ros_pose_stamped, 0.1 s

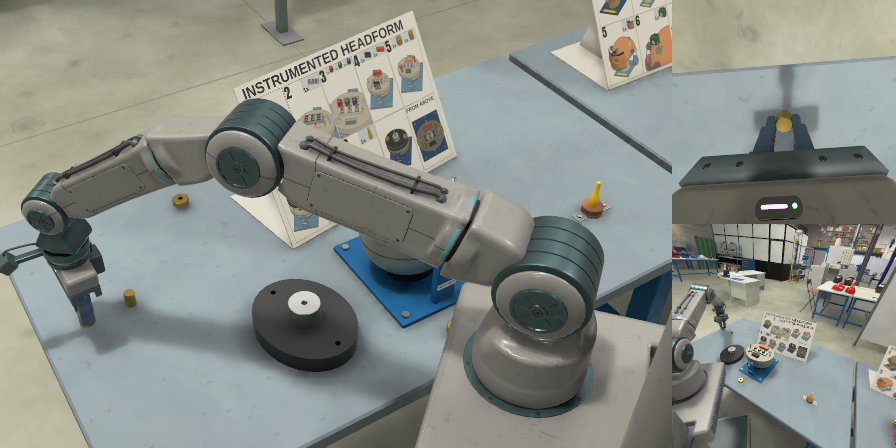R 742 -16 49, 0 -1 -100, 76 -65 0, 23. Base. Camera 82 771 1079, 22 -71 -66, -95 -30 1
pose: {position: {x: 0.7416, y: -0.0155, z: 0.0490}, orientation: {x: 0.907, y: 0.420, z: -0.003, w: 0.002}}
gripper: {position: 0.0229}
base: {forward: 0.0000, left: 0.0000, turn_left: 0.000}

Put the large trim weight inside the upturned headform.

pose: {position: {x: 0.7050, y: -0.0354, z: 0.0718}, orientation: {x: 0.898, y: 0.440, z: -0.003, w: 0.002}}
gripper: {position: 0.0001}
base: {forward: 0.0001, left: 0.0000, turn_left: 0.000}
